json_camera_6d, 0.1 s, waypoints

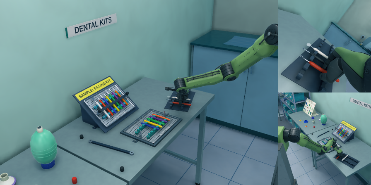R 274 68 1816, 7 85 52, 33 -51 79, 8, tips 15 30 124, 16 63 125, 6 44 74, -10 40 66. Base. Camera 917, -4 -89 -45
{"arm": {"position": [0.274, 0.068, 1.816], "rotation": [-0.941, -0.118, 0.316, 0.330, -0.510, 0.794], "gripper": 0.008, "thumb": [0.015, 0.030, 0.124], "index": [0.016, 0.063, 0.125], "middle": [0.006, 0.044, 0.074], "ring": [-0.010, 0.040, 0.066]}, "base": [0.000, 0.000, 0.000]}

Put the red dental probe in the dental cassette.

{"arm": {"position": [0.273, 0.068, 1.815], "rotation": [-0.941, -0.119, 0.316, 0.331, -0.518, 0.789], "gripper": 0.001, "thumb": [0.015, 0.034, 0.124], "index": [0.016, 0.059, 0.125], "middle": [0.006, 0.044, 0.074], "ring": [-0.010, 0.040, 0.065]}, "base": [-0.001, 0.000, -0.001]}
